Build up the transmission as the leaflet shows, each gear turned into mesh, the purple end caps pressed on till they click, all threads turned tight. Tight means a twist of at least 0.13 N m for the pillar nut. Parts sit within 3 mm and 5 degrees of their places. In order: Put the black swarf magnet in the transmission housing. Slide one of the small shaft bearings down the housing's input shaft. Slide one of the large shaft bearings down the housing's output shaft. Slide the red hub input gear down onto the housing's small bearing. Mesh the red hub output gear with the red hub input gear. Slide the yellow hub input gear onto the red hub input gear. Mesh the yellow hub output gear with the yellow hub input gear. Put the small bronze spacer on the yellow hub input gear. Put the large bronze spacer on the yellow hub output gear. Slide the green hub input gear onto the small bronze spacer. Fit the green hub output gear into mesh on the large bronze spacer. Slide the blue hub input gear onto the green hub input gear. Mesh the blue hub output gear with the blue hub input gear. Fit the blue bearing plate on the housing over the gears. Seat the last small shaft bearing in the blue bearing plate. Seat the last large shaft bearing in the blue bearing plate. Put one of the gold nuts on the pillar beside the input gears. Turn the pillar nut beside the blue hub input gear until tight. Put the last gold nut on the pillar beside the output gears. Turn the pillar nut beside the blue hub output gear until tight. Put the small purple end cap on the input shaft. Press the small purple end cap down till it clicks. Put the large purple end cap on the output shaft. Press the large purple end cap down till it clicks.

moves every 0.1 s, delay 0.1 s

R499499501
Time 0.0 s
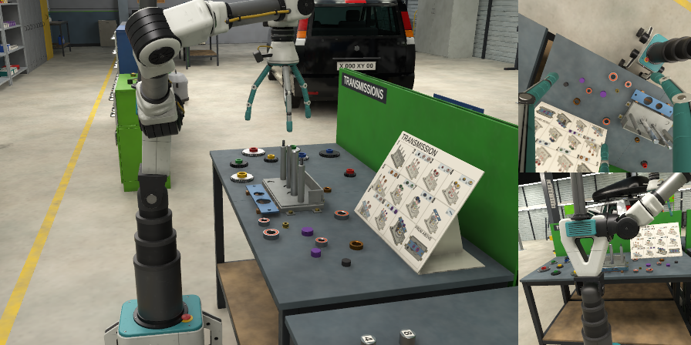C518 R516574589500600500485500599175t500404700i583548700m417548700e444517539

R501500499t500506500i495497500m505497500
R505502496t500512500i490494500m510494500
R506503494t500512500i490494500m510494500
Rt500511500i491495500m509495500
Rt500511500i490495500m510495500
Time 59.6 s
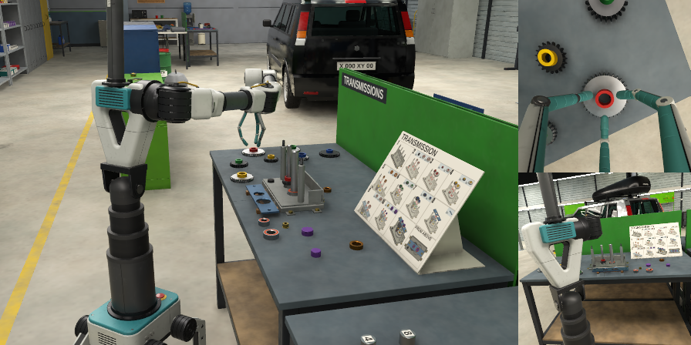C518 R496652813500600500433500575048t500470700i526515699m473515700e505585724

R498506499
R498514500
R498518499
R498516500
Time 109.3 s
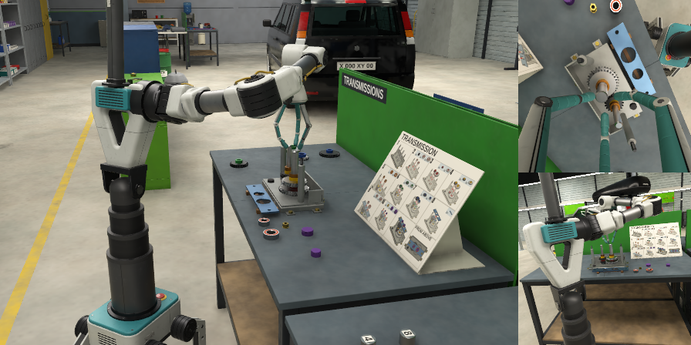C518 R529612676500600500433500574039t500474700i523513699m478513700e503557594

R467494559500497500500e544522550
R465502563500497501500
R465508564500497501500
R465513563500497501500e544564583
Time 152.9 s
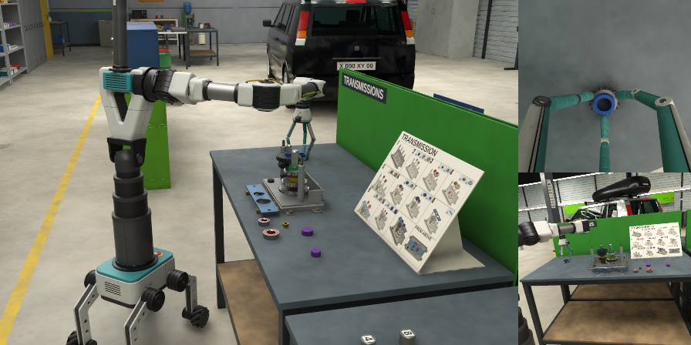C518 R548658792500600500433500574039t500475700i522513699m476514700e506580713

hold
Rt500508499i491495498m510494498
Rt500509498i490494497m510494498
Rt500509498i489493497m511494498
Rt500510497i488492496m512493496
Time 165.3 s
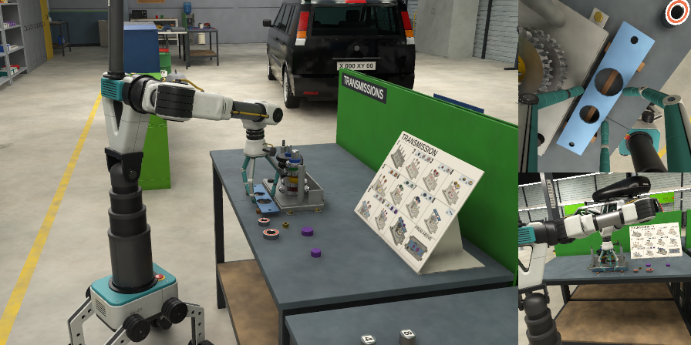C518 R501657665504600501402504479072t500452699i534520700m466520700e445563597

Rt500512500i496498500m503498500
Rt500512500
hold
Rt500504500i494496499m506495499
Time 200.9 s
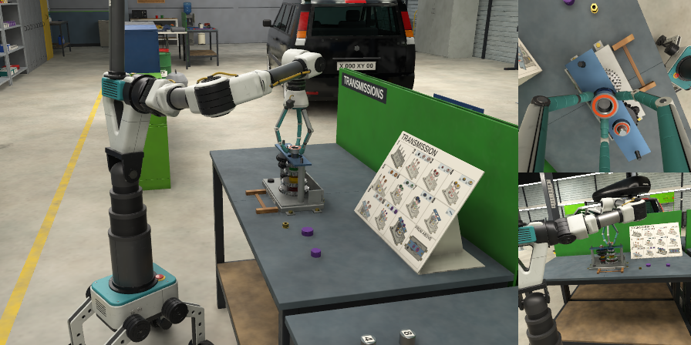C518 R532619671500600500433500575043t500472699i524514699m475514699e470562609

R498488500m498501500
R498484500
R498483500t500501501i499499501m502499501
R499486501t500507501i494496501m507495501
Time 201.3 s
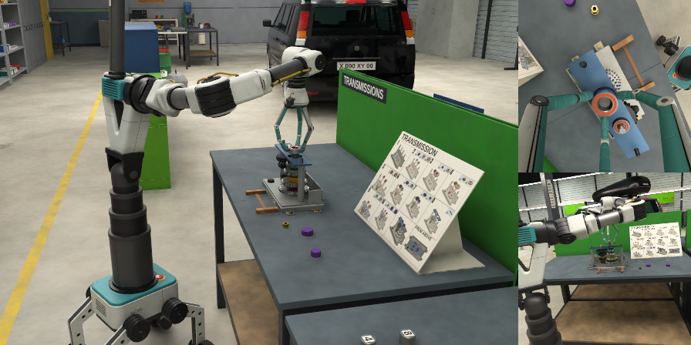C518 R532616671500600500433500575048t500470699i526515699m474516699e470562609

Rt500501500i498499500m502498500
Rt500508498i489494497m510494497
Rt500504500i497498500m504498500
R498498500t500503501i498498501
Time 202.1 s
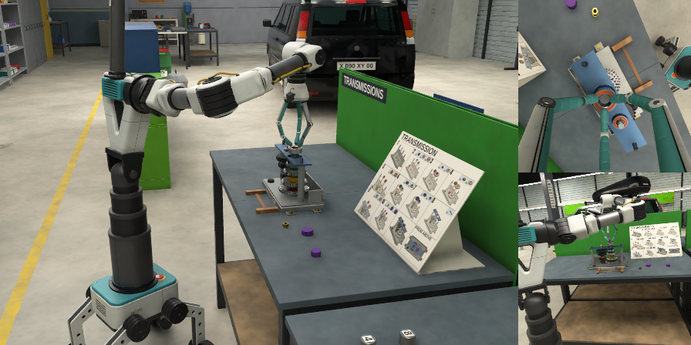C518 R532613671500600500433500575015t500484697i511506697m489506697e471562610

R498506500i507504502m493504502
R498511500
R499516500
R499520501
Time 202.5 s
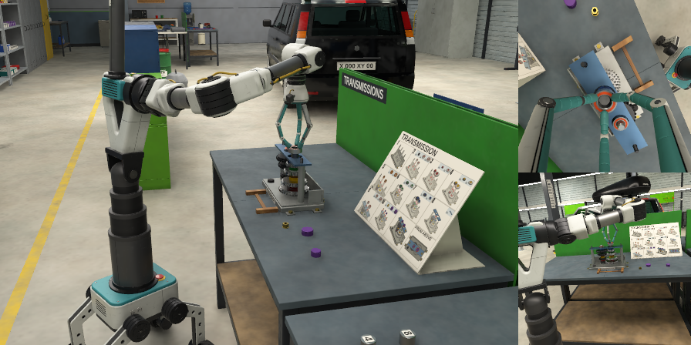C518 R532614671500600500433500575028t500479699i518510699m482510699e470562609

R499523501m499501501
R499525501i499500501m500501501
R500525500m500501501e498503498
R500522500
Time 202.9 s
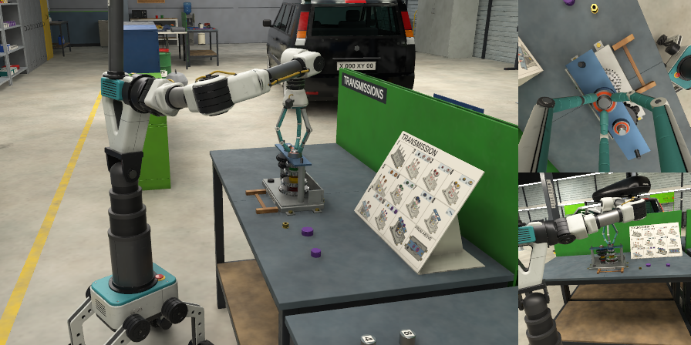C518 R531619671501600500434500575027t500479699i518509698m483509698e469561609

hold
hold
hold
R500506500i500501501
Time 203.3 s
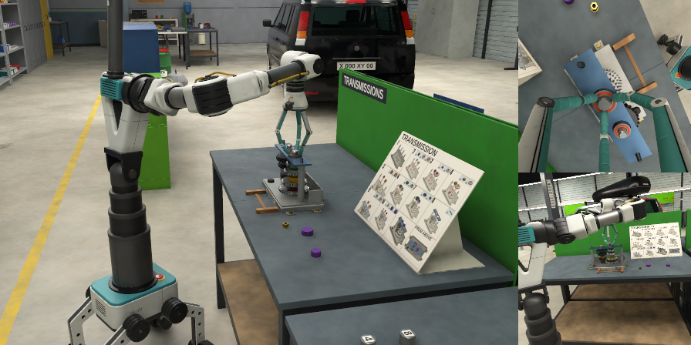C518 R531620671501600500433500575027t500479699i518509698m483509698e469562609

R500498500500499501500t500498501i502502501m498502501
R502488500500497501500t500499501i500501501m500501501
R505479500501493502500
R511474499503485503500i500500501m499500501
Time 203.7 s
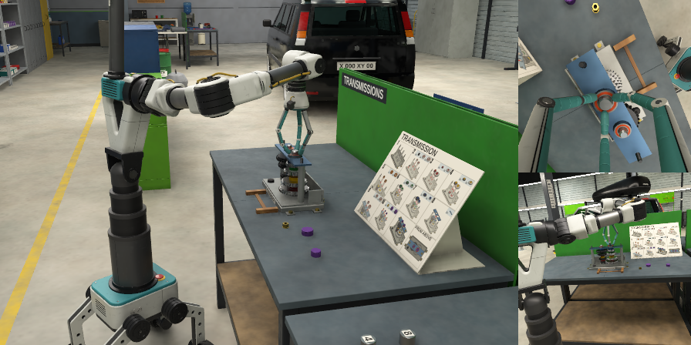C518 R532619671500600500432500573030t500478700i518511699m482511699e470562609

R517478498504477504500
R520487497504475505500
hold
hold
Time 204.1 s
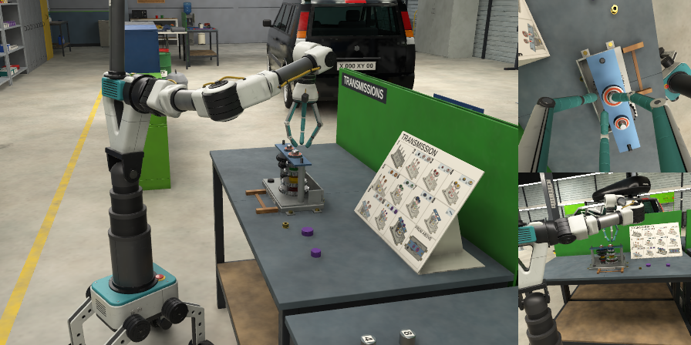C518 R538613670495600504417493556030t500478700i518511700m481511700e475565612

hold
hold
hold
hold
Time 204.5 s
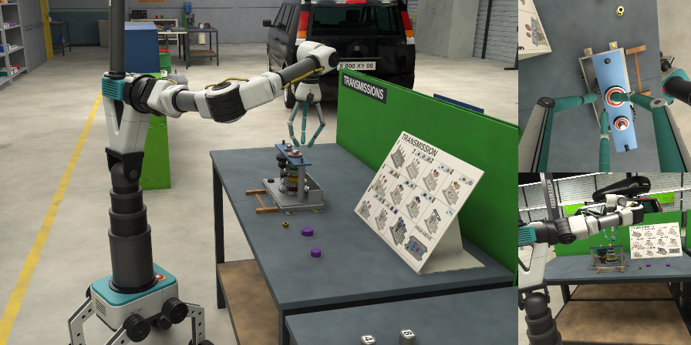C518 R539613670493600504415492552030t500478700i518511700m481511700e477566613

hold
Re497491499
Re496486499
Re495482499
R498498500e494480499
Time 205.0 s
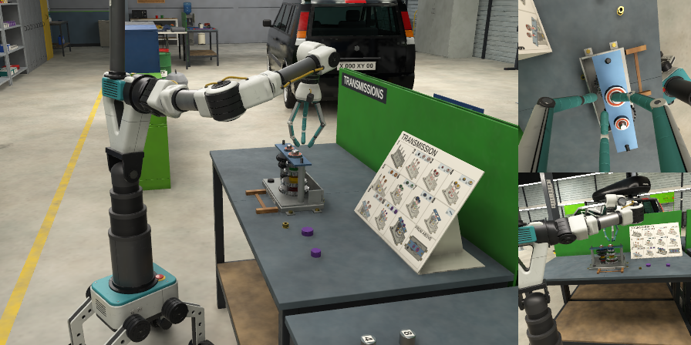C518 R539613670493600504415492553030t500478700i518511700m481511700e476564613

Re494478500
Re492474500
Re492472502
Re492470503
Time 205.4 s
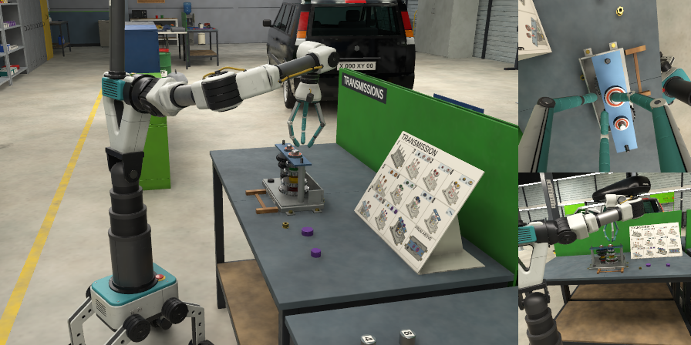C518 R539613670493600504415492552030t500478700i518511700m481511700e474557613

Re492469505
Re492468506
Re492468508
R499499500500499500500e494471509
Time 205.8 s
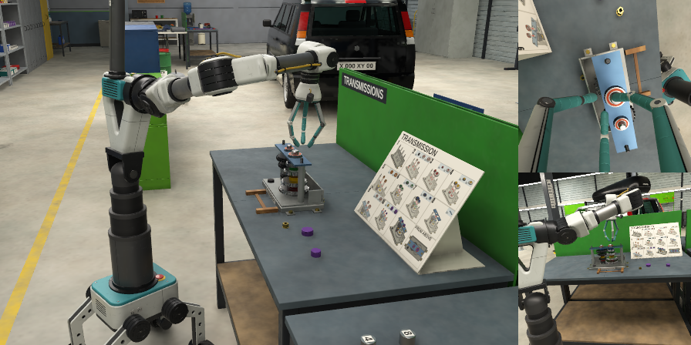C518 R539613670493600504415492552030t500478700i518511700m481511700e471547614

R503499500501495501500e501484509
R507500499502490502500
R513503498502485503500
R516507498502481504500
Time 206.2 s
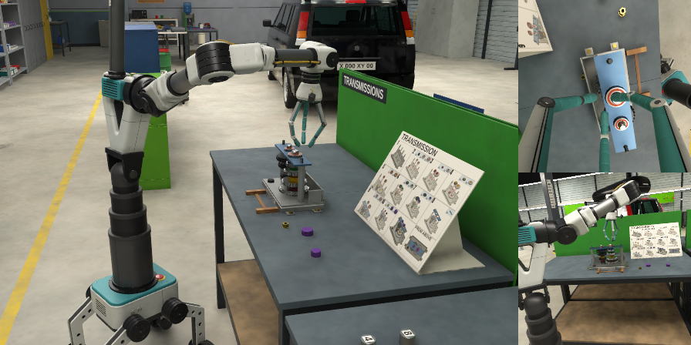C518 R540613670492600504412491547030t500478700i518511700m481511700e471540618

R518510498502479505500
R518513498502478505500
R518516498501477505500e526514518
R518520498501478505500e525509521
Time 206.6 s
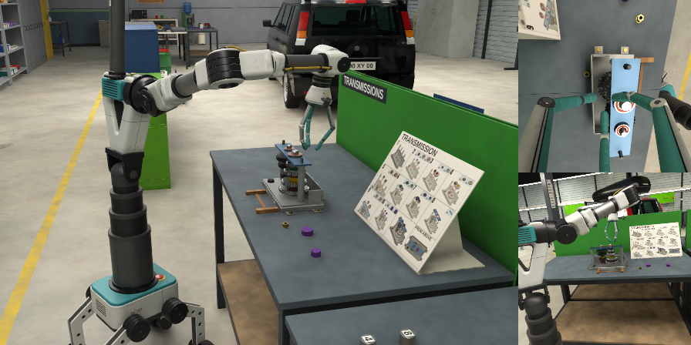C518 R545616669486599504405485528030t500478700i518511700m481511700e477544621

R517525498500478505500
R517531499500479504500
R516536499500480504500
R515539499500482504500
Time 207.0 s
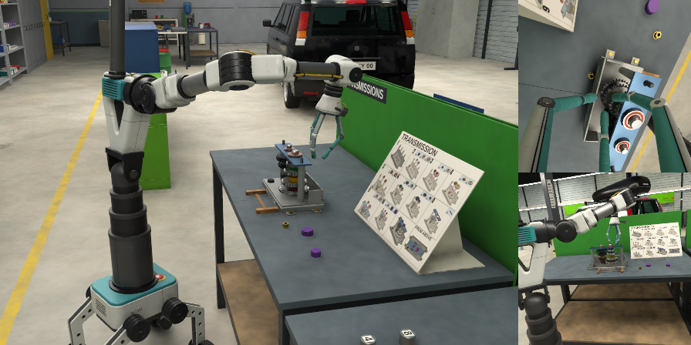C518 R551624668479598500402479503030t500478700i518511700m481511700e485546628

R512542499500484503500
R509542499500487502500
R506537499500491501500
R503528499
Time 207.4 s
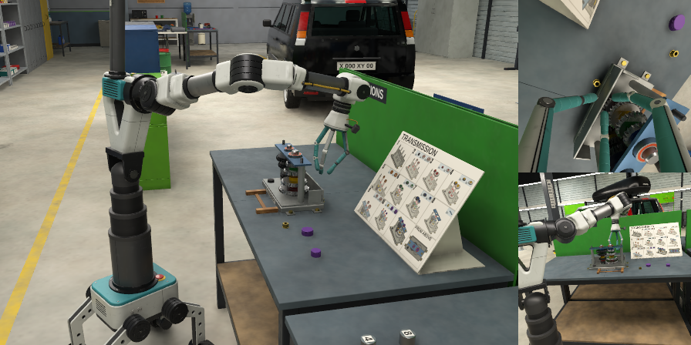C518 R556637668475597496405474484030t500478700i518511700m481511700e492549635

R500516500500498500500
hold
hold
hold
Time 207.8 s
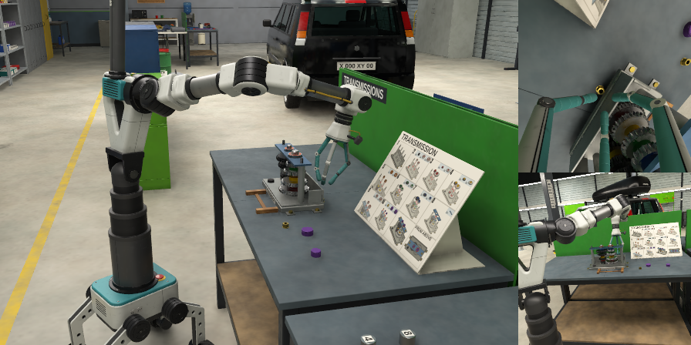C518 R557645667474596494406474480030t500478700i518511700m481511700e495551637

R498500500
R497509500
R496519500
R496530500
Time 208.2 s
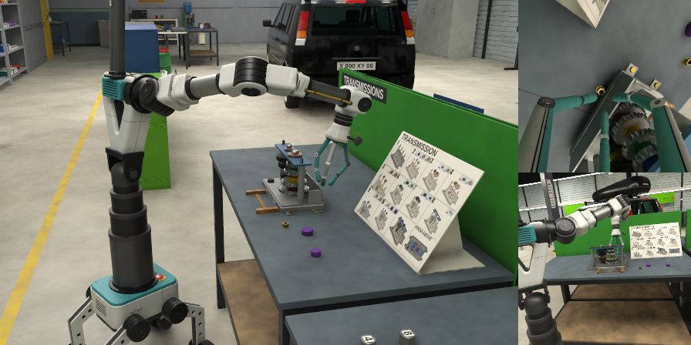C518 R557648667474597494406474480030t500478700i518511700m481511700e495552637

R497535500
R497532500
R497525500
R497514499
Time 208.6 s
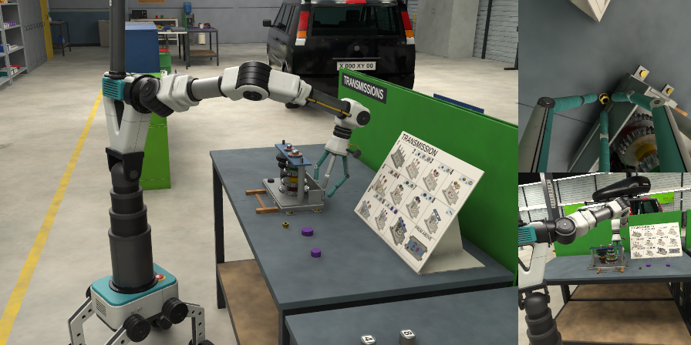C518 R557658667474596494406473480030t500478700i518510700m481510700e496555638

hold
Rm501502500
Rt500503500i497499500m504500500
Rt500508500i492496500m508497500
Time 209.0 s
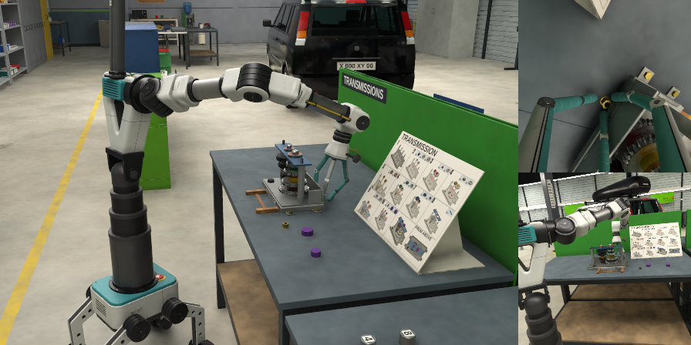C518 R557660667474596494406474480029t500478700i518510700m481510700e497556639

R497499500t500504500i498500500m502500500
Rt500505499i493496498m507496498
Rt500507497i489494495m511493495
Rt500509496i486492494m514492494
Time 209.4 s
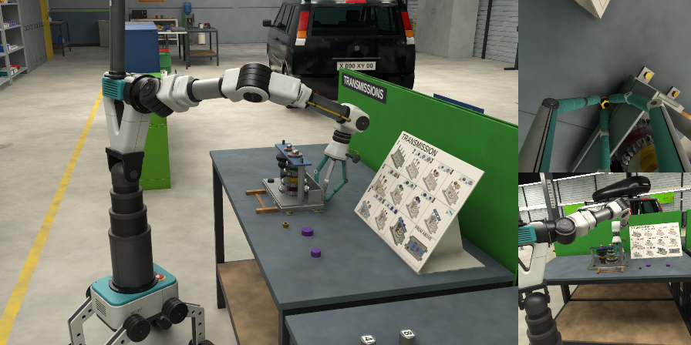C518 R556661667474597495405474480016t500486699i513507699m486507699e497556639

Ri487494495m513494495
hold
R499498500t500505499
R504498501i487496496
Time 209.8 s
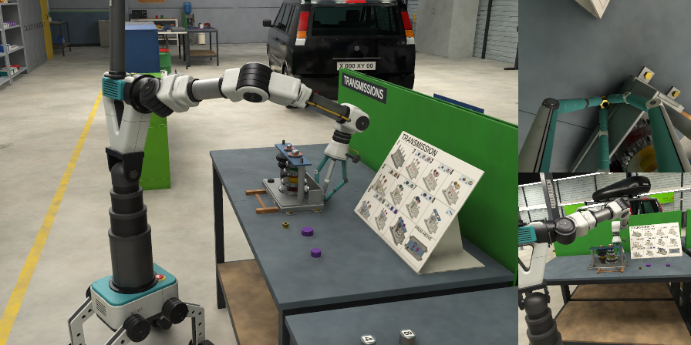C518 R556661667474597495405474480013t500489697i512505698m487505698e497556639

R510498502
R514498503m513495496
R516498503
R516498503i488495496
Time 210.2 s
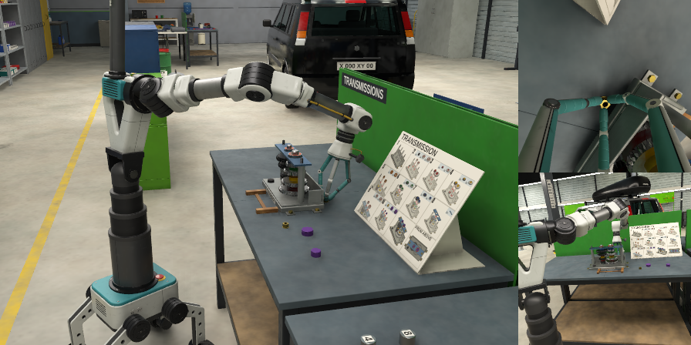C518 R560660668474596494406474480012t500489698i512505698m487505699e499556642

R516498503m514495495
R516500503t500505498m515493495
R517500503
R517500503i490494497m514492495
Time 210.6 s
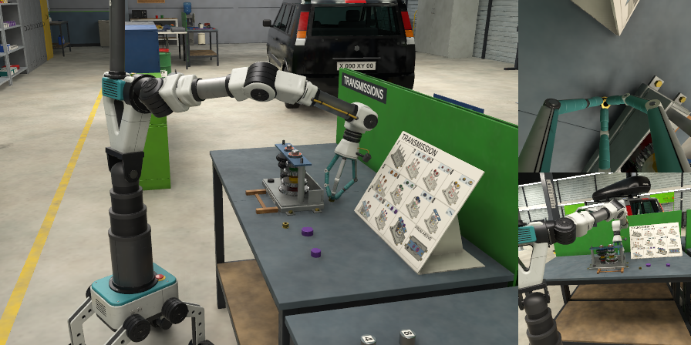C518 R566660669474596494406473481010t500490697i509505698m488506698e502557648

R516500503t500505499m513492495
R511500502
Rt500504499i493495497m510494496
Rt500501499i498498499m503498499
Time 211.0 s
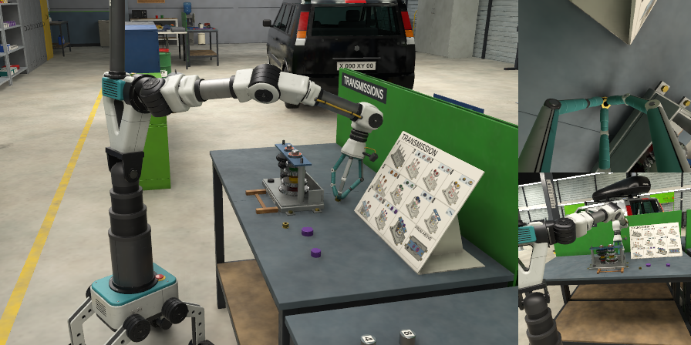C518 R571660669474596494406473480010t500490698i509506698m488506698e505560655

Rt500499500i501500500m499500500
Rt500498500i501501500m499500500
R498500500t500498500i502501500m499501500
Rt500497500i503501500m498501500
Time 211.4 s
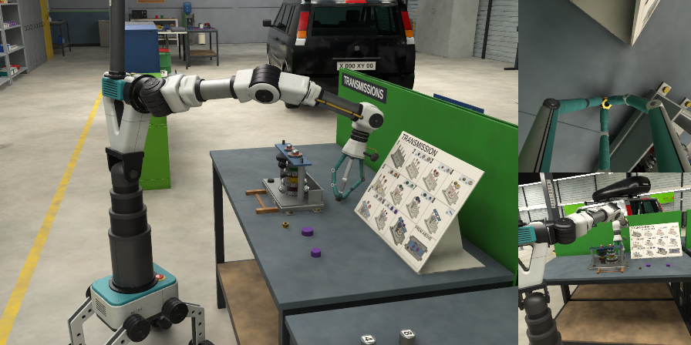C518 R572660670474597494406474480013t500488697i510507698m487507699e506560655

Rm498501500
Ri503501501
hold
R495496499501500498500
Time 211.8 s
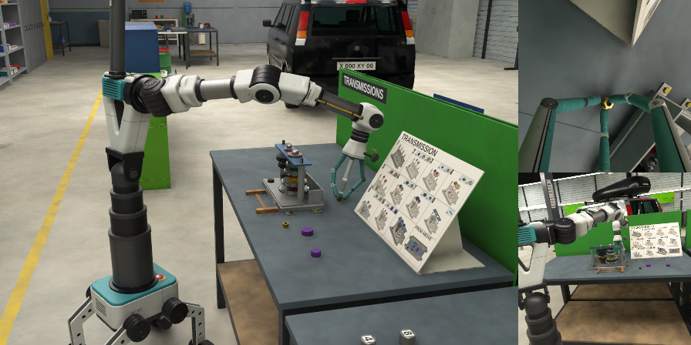C518 R572660670474597494406474480019t500486697i514508698m485508699e506560655

R494493499501500497500i500499500
R493490498502500492500i499499500
R493489498502500488500t500499500i501500500
R493489498503500485500t500497501i501501500m499501500
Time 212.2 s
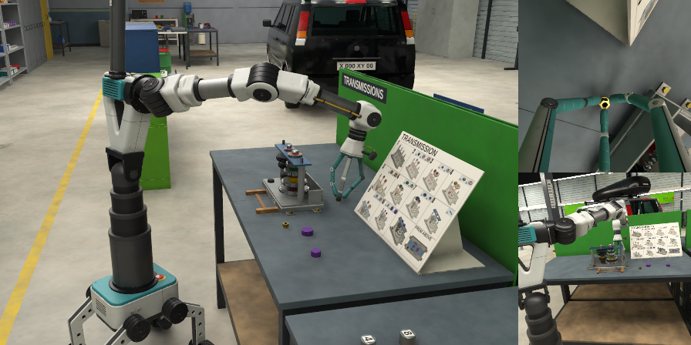C518 R571659669481598496404481480019t500486697i514508698m485508699e502557648

R493489500504500484500t500496502i502502501
R495491501504500486500t500496502e479505462
R496493501503500490500i502501501m499501501e484511471
R497496501501500494500e492509485
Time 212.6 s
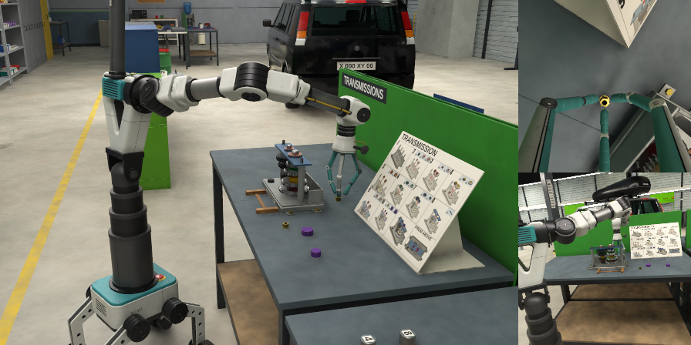C518 R571656669496600499402496480024t500481699i516509699m484509699e495555636

Rt500499500
hold
R497498500
hold
hold
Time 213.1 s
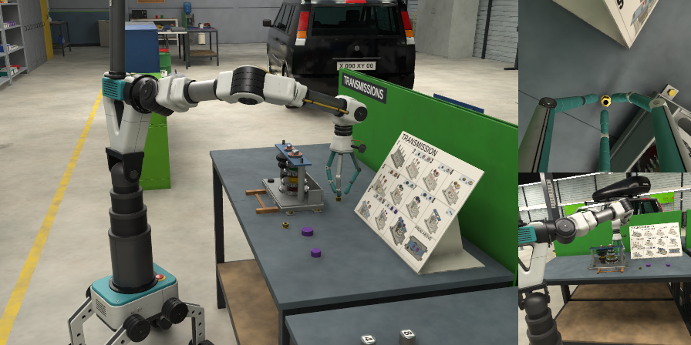C518 R571656669500600500402500480026t500480700i517510700m483510700e493557632

hold
hold
R497497500
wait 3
R495502500500502500500
R493506501500505500500
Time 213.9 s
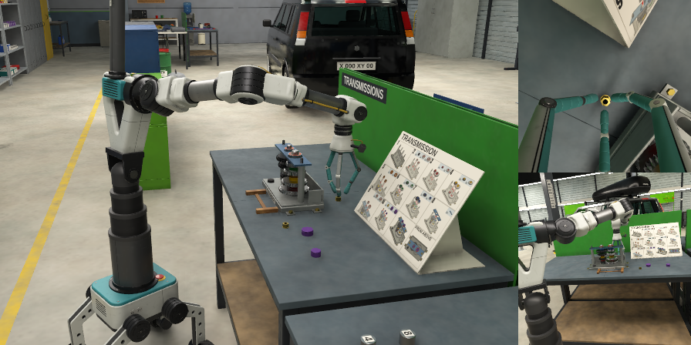C518 R571656669500600500402500480026t500480700i517510700m483510700e493557632

R493509501500507500500
R495510501500508500500
R497509500500506499500
R498508500
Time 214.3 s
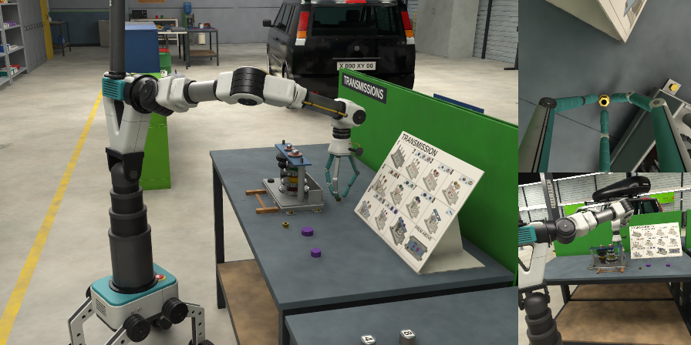C518 R570659670499600500401499487026t500480700i517510700m483510700e493558632

R498505500
R498502500500501500500
R498499500
Rt500503500i497499500m503498500
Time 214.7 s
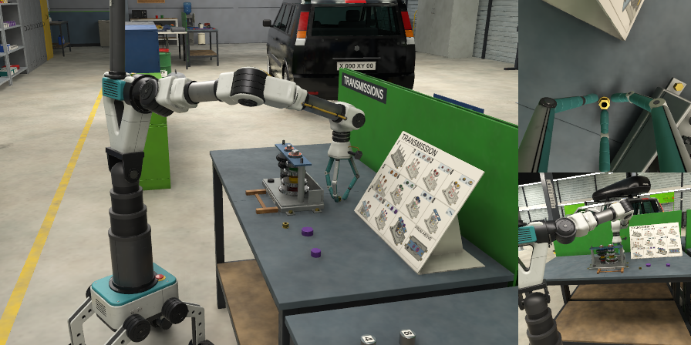C518 R570661670500600500401500489026t500480700i517510700m483510700e493558632

Rt500509500i493496500m508496500
Rt500502499i497498499m503498499
Rt500508497i490494496m510494496
Rt500513495i483490493m517490493
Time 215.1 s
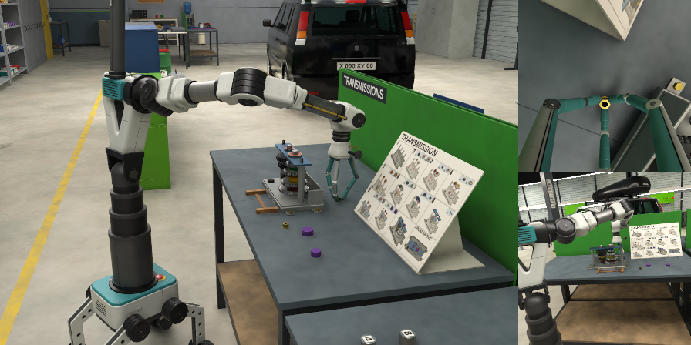C518 R570661670500600500401500490016t500485699i513507699m488507699e493558632

Rt500517495i479488492m521488492
Ri480489492m520489492
hold
Rm520488491
hold
